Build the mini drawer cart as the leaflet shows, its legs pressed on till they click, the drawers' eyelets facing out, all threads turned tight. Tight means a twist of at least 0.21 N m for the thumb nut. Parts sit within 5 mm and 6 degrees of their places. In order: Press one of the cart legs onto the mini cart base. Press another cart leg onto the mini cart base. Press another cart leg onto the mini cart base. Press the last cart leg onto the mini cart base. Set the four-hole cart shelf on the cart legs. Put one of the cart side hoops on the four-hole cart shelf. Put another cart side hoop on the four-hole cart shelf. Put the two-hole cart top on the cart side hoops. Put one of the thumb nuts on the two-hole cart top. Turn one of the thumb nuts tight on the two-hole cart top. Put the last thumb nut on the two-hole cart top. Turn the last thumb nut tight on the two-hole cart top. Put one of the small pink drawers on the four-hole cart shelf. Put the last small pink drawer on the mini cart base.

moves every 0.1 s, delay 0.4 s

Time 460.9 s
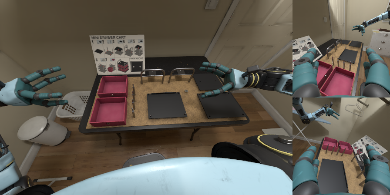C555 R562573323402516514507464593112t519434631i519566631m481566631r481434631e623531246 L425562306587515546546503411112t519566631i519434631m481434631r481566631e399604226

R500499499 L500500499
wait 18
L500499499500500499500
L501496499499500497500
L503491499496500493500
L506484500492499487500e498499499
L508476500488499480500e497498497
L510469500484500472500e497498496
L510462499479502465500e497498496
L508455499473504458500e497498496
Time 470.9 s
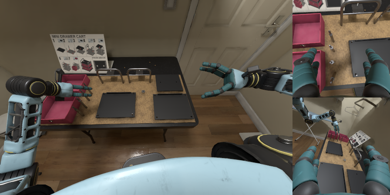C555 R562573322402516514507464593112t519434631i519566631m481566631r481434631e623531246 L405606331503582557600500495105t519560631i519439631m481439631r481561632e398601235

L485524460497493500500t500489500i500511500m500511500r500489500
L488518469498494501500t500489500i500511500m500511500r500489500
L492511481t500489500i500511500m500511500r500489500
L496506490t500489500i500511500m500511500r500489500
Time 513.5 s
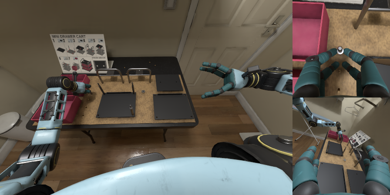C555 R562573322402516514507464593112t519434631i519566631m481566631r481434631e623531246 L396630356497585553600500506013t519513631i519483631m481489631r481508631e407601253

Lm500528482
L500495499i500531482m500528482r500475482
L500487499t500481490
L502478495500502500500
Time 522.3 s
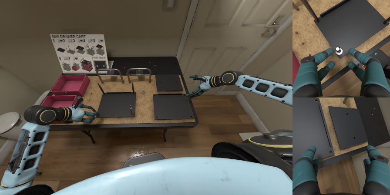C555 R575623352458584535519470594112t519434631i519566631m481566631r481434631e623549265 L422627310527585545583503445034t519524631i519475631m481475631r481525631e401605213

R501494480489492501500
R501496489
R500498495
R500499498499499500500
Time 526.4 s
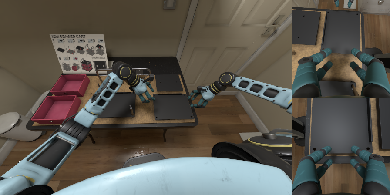C555 R576634334455589499497500600044t519470631i519530631m481530631r481470631e622555267 L507617332555583502506499400044t519530631i519470631m481470631r481530631e433596273

L501514499
hold
L499502499501500500500
hold
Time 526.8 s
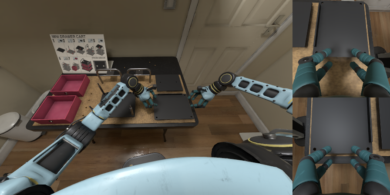C555 R576634334455589499497500600044t519470631i519530631m481530631r481470631e622555267 L510632332556583501503499400044t519530631i519470631m481470631r481530631e435599270

hold
R497511499 L502511499
R495521499 L504521499
R491524499500501500500 L508523499
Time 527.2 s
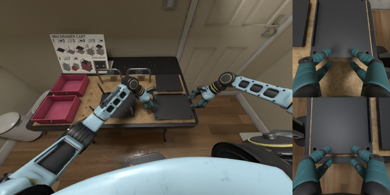C555 R576634334455589499497500600044t519470631i519530631m481530631r481470631e622555267 L510633333556583501503500400044t519530631i519470631m481470631r481530631e435599270

R488518499 L510518500
R487510499 L511509499
R489503499501500500500 L510504499
R492500499
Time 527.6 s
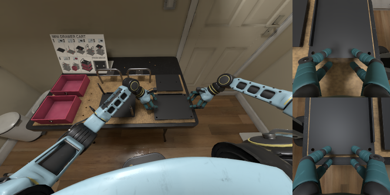C555 R575638334454589498497500600044t519470631i519530631m481530631r481470631e621559268 L512638333556583501503500400044t519530631i519470631m481470631r481530631e437600269

Lr500501501
L505498499
Lm500499501
hold
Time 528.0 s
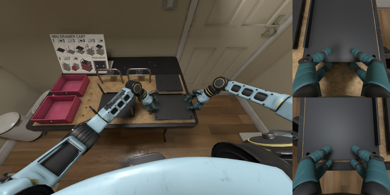C555 R572641334455589499497500600044t519470631i519530631m481530631r481469631e621561269 L514641333555583501503500400044t519530631i519470631m481470631r481530630e439600270

hold
R494493499 L505492498
R494486499 L505485498
R494476499 L505474498m500498501r500501501
R492466498 L504465498
R486456498 L497455499
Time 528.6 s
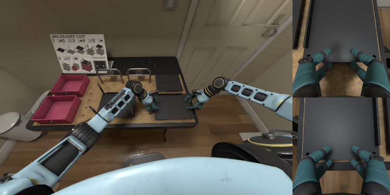C555 R572641334456590499497500600044t519470631i519530631m481531631r481470631e621560269 L514641333555584501503500400044t519530631i519470631m481470631r481530631e439600270

R477447499 L489447499
R465444500 L476444499
R454444500 L465444499r500502501
R445448500 L456448500
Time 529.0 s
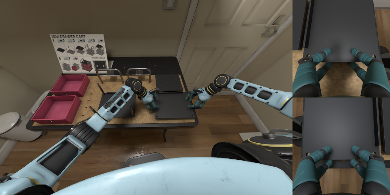C555 R572634334456590499498500600044t519470631i519530631m481531631r481470631e622556267 L514634333554584502503500400044t519530631i519470631m481470631r481530631e438598271

R440452500 L451452500500500498500
R435458501 L446459500
R430466501 L441466500
R426475501r500499501 L437476500m500498500r500503500
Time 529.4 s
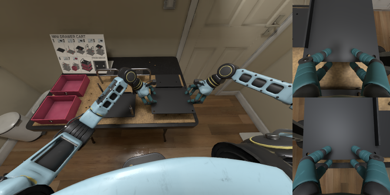C555 R563617335456590499498500600044t519470631i519530631m481531631r481470631e622555269 L505617333554584502503500400044t519530631i519470631m481469631r481530631e431595273

R423484501 L434484501
R421491501e457531546 L432491501e458489488
R421494501 L431496501e458487486
R421496500 L431498500r500504501e461487485
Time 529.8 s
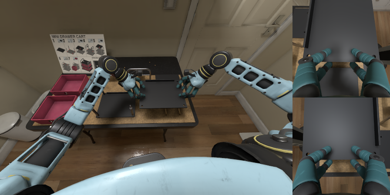C555 R545605335456590499497500600044t519470631i519530631m481531631r481470631e616565278 L487605334555584502503500400044t519530631i519470631m481469632r481530631e421593272

R421497500 L432498500e463485484
R423498500 L434499500e465482485
R425498500 L436499500
R428498500 L438499500
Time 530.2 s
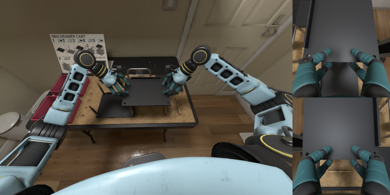C555 R523602336456590499497500600044t519470631i519530631m481530631r481469631e602574292 L465602334555584502503500400044t519530631i519470631m481469631r481530631e408589268

R431499500m500502500r500501500 L442499500
R437503500 L447503500r500505501
R444508500 L455509500
R459513499 L470514500
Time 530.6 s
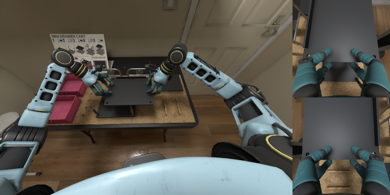C555 R501602337456590498497500600044t519470631i519531631m481530631r481469631e586577302 L443602335555583502503500400044t519530631i519470631m481469631r481530631e398584263

R474516499 L484517499
R486513498m500502501 L497514499
hold
Rr500501500 Lr500505501
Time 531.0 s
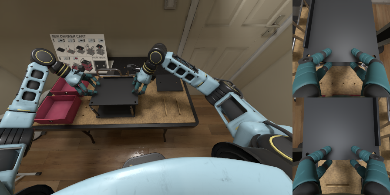C555 R483604337456590498497500600044t519470631i519530631m481530631r481469631e572579307 L425604335555583502503500400044t519530631i519470631m481469631r481530631e394581261

hold
Lr500506501
R496499499
hold
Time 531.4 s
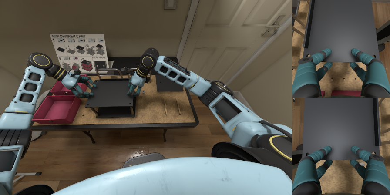C555 R479608337456590499497500600044t519470631i519530631m481530631r481469631e570580306 L421608335555583502503500400044t519530631i519470631m481469631r481530631e394582260

R496502498 L507503498
R497506498 L507508498
R497509497 L507511498m500499501
R497510498500501501500r500500501 L507511499
R496507498 L507508499r500506501
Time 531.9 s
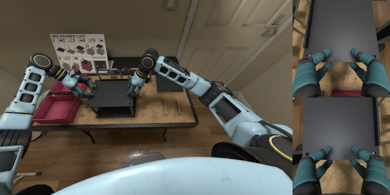C555 R479608337456590499497500600044t519470631i519530631m481531631r481470631e570580306 L421608335555583502504500400044t519530631i519470631m481469631r481530631e394582260

hold
Lm500498500
hold
hold
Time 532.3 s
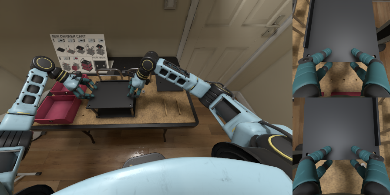C555 R479611337456590499497500600044t519470631i519530631m481531631r481469631e571581306 L421611335555583502503500400044t519530631i519470631m481470631r481531631e394583259

R496505499 L507505499m500497500
R496511499m500502500 L507511499
R496515499 L507516499m500497501
R496515498 L507516499
R496511498 L507512499
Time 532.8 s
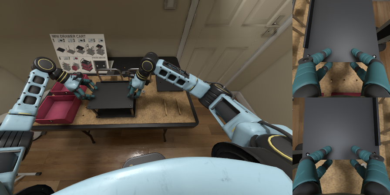C555 R479612337456590499497500600044t519470631i519530631m481530631r481469631e570582306 L421612335555584502503500400044t519530631i519470631m481470631r481531631e394583259

hold
hold
hold
R503496499t500501500i500499500m500501500r500501500 L500498499m500499500r500502500
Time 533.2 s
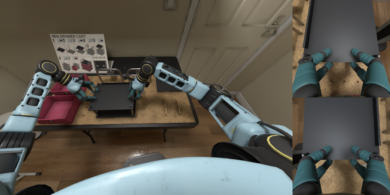C555 R479617337456590499497500600044t519470631i519530631m481531631r481470631e571583304 L421617335555583502503500400044t519530631i519470631m481470631r481531631e395584259

R509490500t500506499i500491499m500492499r500509499 L494493499t500494499i500509498m500509498r500491498
R512476500t500513497i500481495m500481495r500519495 L491478499t500486496i500521494m500521494r500478494
R512462503501501500500t500519494i500471490m500470490r500529489 L491464501501500500500t500478493i500532488m500533488r500467488
R510459515506502496500t500497501i500504501m500503501r500495501 L497458511504499504500t500503501i500495501m500495501r500504501
R508465530510503492500r500487503 L503463523508498508500i500486504
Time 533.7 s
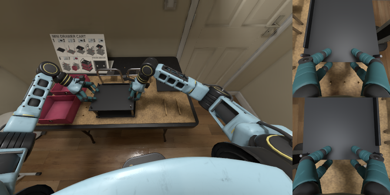C555 R480617337456590499497500600044t519470631i519530631m481531631r481470631e572584304 L421617335555583502503500400044t519530631i519470631m481470631r481531631e395584259

R506478543515503488500 L509475535512496513500
R505489551517504486500 L513487542514496516500
R504496555519504485500e477476513 L515495546516495517500m500496501
R505499556520505484500 L516498547516495517500
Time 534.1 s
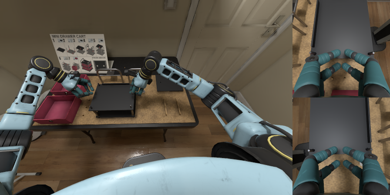C555 R483607340457590502499497600016t519481629i519514628m481514628r481486627e572579307 L418608337554584504503502400014t519518628i519488626m481488627r481512627e394580262

R505500557521505484500 L517500548517495518500
R505501557521505484500 L517500548517494518500
R504501555521504484500 L517501549517494518500
R504501552520504485500 L516501548517494518500
